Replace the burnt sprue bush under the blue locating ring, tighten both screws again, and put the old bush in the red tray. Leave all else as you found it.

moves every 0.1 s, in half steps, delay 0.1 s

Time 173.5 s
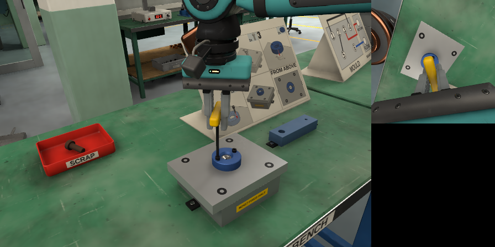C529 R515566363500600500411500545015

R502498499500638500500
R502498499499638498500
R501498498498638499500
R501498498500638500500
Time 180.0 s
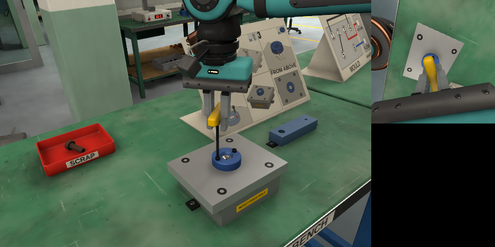C529 R515566363499600500411499545015

R502498499500638500500
R501498498500638500500
R501498498500638500500
R502498499500630500500
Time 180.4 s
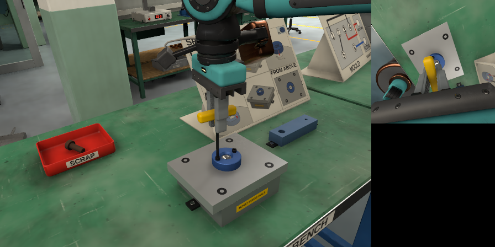C529 R515566363500600501481499598015

R502494498498592500500
R502492500498548500500
R502488499
R502486499498496501500
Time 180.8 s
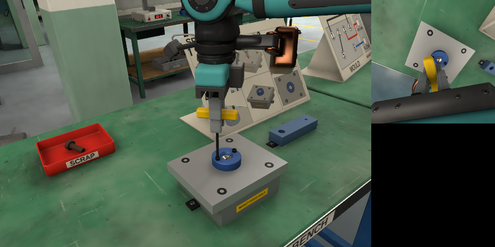C529 R515566363500600500530500595015

R502488499501454502500
R502492499500410500500
R502496500500378500500
R502498500500368500500
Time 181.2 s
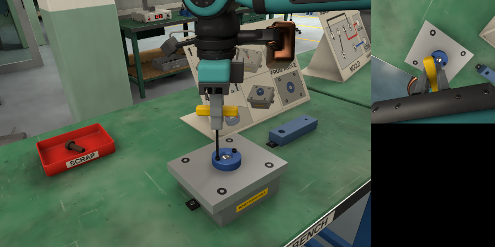C529 R515565363500600500510500599015

R502498500502364502500
R502498499501364502500
R503496499502362501500
R501496498500362500500
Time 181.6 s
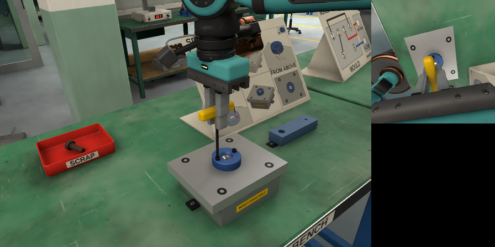C529 R515565363500600500429500570015

R502496499500362500500
R502498499500364500500
R502498499501364502500
R502498500500362502500
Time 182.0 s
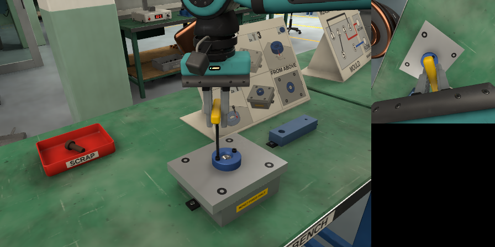C529 R515565363501600500400501506015

R502498500500362502500
R503496499500362500500
R503496499500362500500
R501496499499362499500
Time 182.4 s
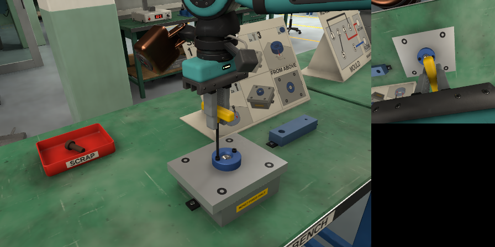C529 R515565363500600501435501424015

R502498499497362499500
R502498499497364499500
R502498500498364500500
R502498500500362500500
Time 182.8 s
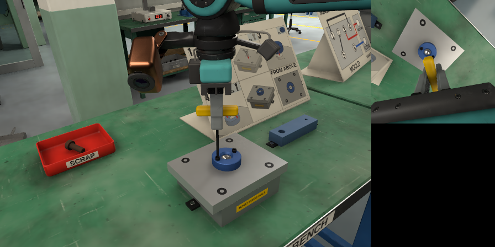C529 R515565363500600500500500400015

R502498498500362500500
R503498499500362500500
R503496500500362500500
R503496500499362499500
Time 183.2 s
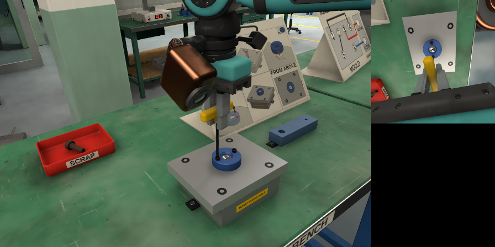C529 R515565363500600500573501432015

R502496499501362497500
R502498499501370497500
R502502500502408500500
R502504500500452500500
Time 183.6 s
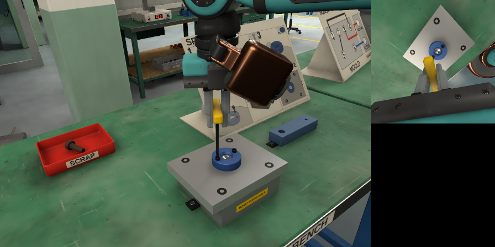C529 R515565363500600500599500514015

R502506498
R502506499
R502504499
hold
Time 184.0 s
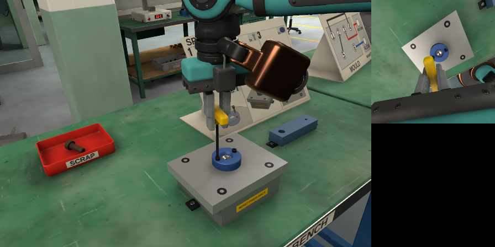C529 R515566363500600500596500526015

hold
hold
R502498501500544500500
R502498501500586500500
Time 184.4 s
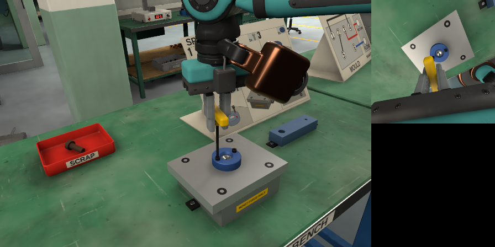C529 R515566363500600500598500522015

R500498498500620500500
R502498500500630500500
R502498500500632502500
R502498499501632502500
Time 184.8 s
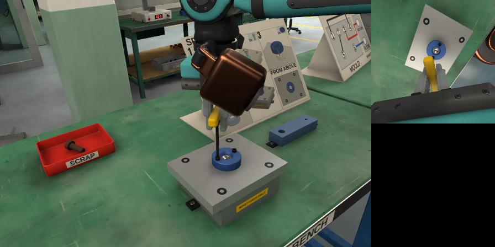C529 R515566363501600500587500451015

R502498499501632502500
R502498499501632502500
R503498500500632503500
R503498499499632502500
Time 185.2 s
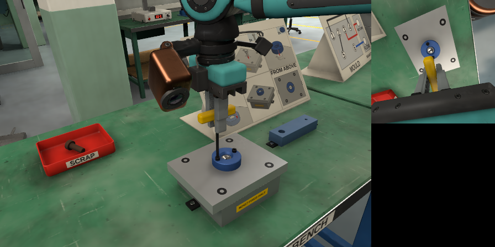C529 R515566363500600500527500404015

R502498501499632502500
R502498500500634500500
R502498500500634500500
R502498499502632499500
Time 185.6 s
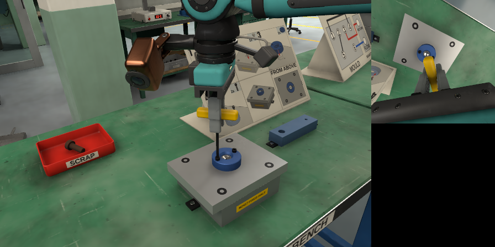C529 R515566363500600500459500409015

R502498499502632499500
R502498499502632499500
R503498500500632500500
R503498499502632501500
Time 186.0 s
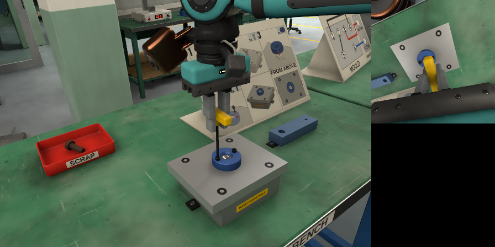C529 R515566363500600500404500474015

R502498499502632501500
R502498498500632500500
R502498498500632500500
R502498499500630500500
